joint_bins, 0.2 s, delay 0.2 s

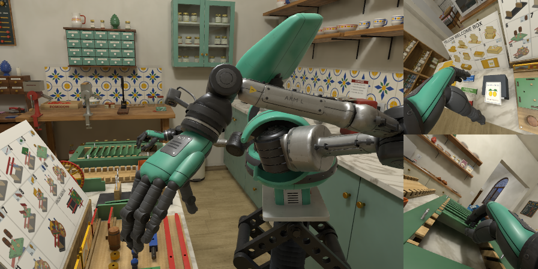R joints 40 40 -5 61 104 -40 -67, 697 -412 913, 63 28 -72, 68 24 69, 2, tips 15 38 124, 24 55 126, 6 56 125, -10 42 56, -22 42 51. L joints 77 143 -50 125 93 -75 47, 235 567 1130, 1 0 -100, -57 -82 -1, 96, tips 15 12 123, 21 -106 124, 4 -106 125, -13 -107 122, -28 -104 102. Torso joints 231. Base. Camera 105 936 1366, 19 -95 -25, -98 -20 2

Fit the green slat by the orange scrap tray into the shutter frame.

128 128 128 128 128 128 128 0 128 128 128 128 128 128 128 128 128 128 128 128 128 128 128 128 128 128 128 128 128 128 255 128 128 128 128 128 128 128 128 128 128 128 128 128 128 128 128 128 128 128
